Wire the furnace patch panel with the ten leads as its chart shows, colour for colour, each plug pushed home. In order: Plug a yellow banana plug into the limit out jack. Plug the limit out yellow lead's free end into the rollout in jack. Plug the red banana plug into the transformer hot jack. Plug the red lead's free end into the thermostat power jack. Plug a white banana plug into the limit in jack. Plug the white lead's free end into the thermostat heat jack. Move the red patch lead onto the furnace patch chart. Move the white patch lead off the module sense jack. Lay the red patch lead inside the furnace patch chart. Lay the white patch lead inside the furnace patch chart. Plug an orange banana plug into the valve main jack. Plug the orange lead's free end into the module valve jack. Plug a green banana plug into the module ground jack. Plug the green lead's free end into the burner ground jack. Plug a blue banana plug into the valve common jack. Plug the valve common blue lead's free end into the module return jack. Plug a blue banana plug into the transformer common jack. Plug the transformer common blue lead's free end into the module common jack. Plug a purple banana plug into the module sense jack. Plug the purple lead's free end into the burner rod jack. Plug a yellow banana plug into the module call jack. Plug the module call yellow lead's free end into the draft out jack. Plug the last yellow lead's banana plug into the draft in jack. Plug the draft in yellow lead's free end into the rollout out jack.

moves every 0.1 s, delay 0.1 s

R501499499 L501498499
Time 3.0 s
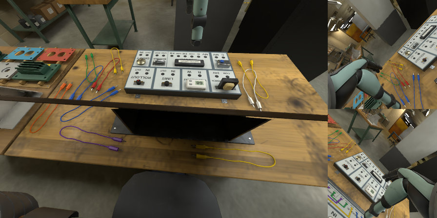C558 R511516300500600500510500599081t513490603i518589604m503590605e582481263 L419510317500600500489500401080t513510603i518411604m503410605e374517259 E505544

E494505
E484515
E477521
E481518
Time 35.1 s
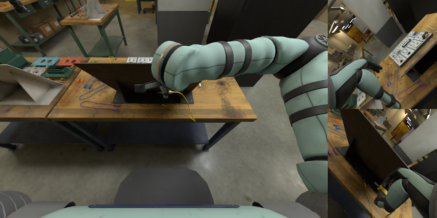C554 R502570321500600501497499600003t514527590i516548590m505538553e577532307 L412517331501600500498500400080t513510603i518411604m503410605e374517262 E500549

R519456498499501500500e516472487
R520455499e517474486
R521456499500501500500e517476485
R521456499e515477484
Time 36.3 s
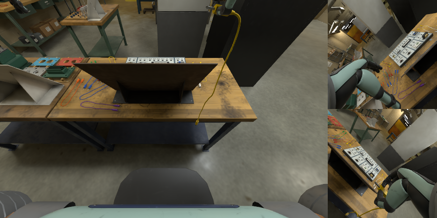C554 R528513321500600500501500600003t514527590i516548590m505538553e595501287 L412517331500600500498500400080t513510603i518411604m503410605e374517262 E500549

R512476499
R508485499
R504493499
hold
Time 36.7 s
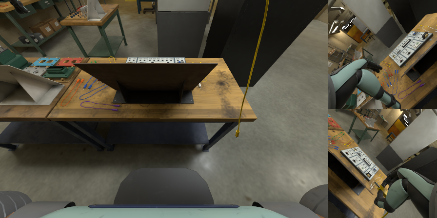C554 R532504321500600500501500600003t514527590i516548590m505538553e596497282 L412517331500600500498500400080t513510603i518411604m503410605e374517262 E500549

hold
hold
hold
hold
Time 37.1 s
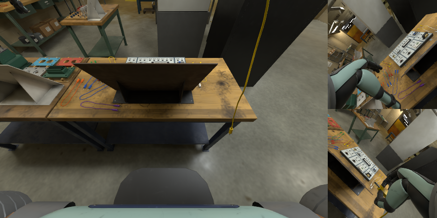C554 R533504321500600500501500600003t514527590i516548590m505538553e596497282 L412517331500600500498500400080t513510603i518411604m503410605e374517262 E500549

R501499498
hold
hold
hold
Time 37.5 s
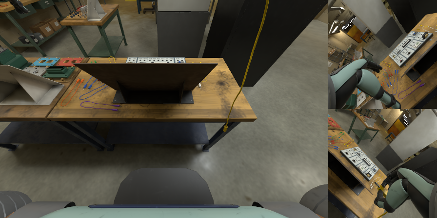C554 R532504321500600500501500600003t514527590i516548590m505538553e596497282 L412517331500600500498500400080t513510603i518411604m503410605e374517262 E500549

hold
B500499500
Rt502508497i501495499 B500492500
B501480500
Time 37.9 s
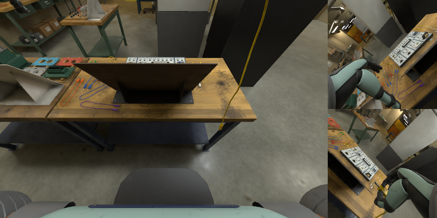C554 R533504321500600500501500600003t514527590i516548590m505538553e596497282 L412517331501600500498500400080t513510603i518411604m503410605e374517262 E500549

R506499498 B502468500
B502458500
B503448499
B504442499
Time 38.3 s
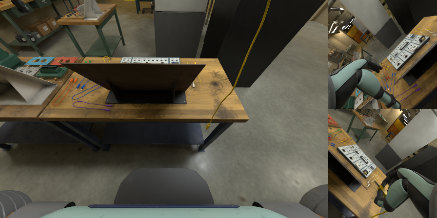C554 R534504320500600500501500600002t515528590i516549592m505538553e595497281 L413517331501600500498500400080t513510603i518411604m503410605e373517262 E500549

B503439500
B503439500
Rt501506497i501493497 B503441499
B503447499
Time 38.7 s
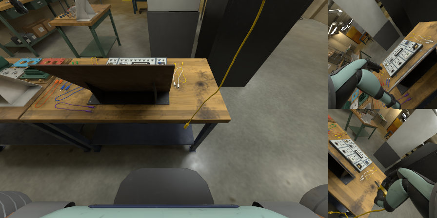C554 R532504320500600500501500600002t515528590i516549592m505538553e592497282 L412517331500600500498500400080t513510603i518411604m503410605e370517262 E500549

B503456500
B502466500
B501477500
B501490500
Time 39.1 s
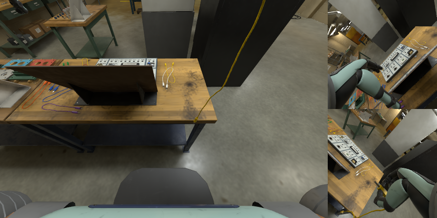C554 R532504320499600500501500600002t515528590i516548592m505538553e592497282 L411516331500600500498500400080t513510603i518411604m503410605e370517261 E500549

B506497500
B517496500
B530492500
B541488500
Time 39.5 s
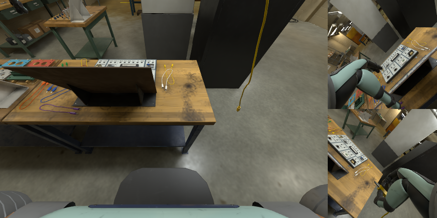C553 R532503321500600501501499600002t515528590i516548592m505538553e597497284 L412517332501600501498501400080t513510603i518411604m503410605e375518263 E500549

B549486500
B554485500
B555484500
B552485500
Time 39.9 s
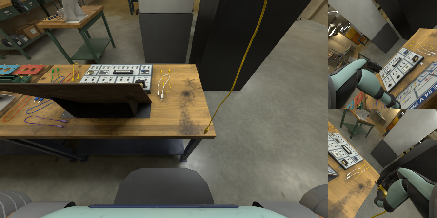C554 R533505321499600500501500600002t515528590i516548592m505538553e594497278 L412517332500600500498500400080t513510603i518411604m503410605e372517259 E500549

B547487500
B539489500
B527492500
B515495500
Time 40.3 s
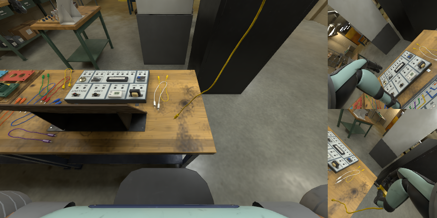C554 R532504320500600500501500600002t515528590i516548592m505538553e595496278 L412517330500600500498500400080t513510603i518411604m503410605e373517258 E500549

hold
hold
hold
hold
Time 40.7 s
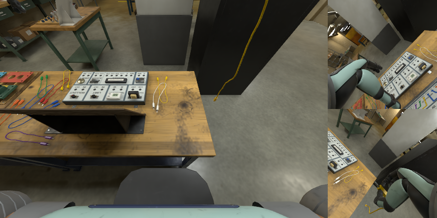C554 R532504319500600500501500600002t515528590i516548592m505538553e596496282 L412516330500600501498501400080t513510603i518411604m503410605e374517261 E500549

hold
hold
hold
hold
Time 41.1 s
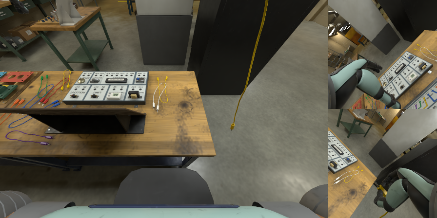C554 R532504321500600500501500600002t515528590i516548592m505538553e596497282 L412517331501600500498500400080t513510603i518411604m503410605e374517261 E500549

hold
hold
hold
hold
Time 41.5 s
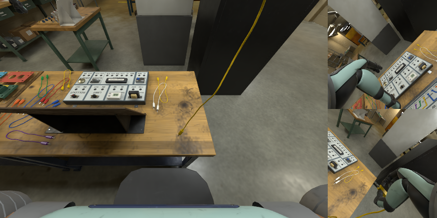C554 R532504320500600500501500600002t515528590i516548592m505538553e596497282 L412517331501600500498500400080t513510603i518411604m503410605e374517262 E500549

hold
hold
hold
hold
